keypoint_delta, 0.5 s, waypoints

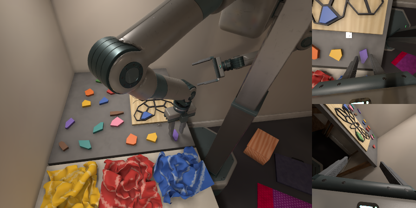R 300 634 959, -91 41 3, -27 -66 71, 128. L 129 668 504, 0 100 0, 93 -1 38, 45. Base. Camera 691, 3 69 72, 100 -5 0

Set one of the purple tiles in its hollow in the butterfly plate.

R500500500 L499517503500500501501500499 B500500500
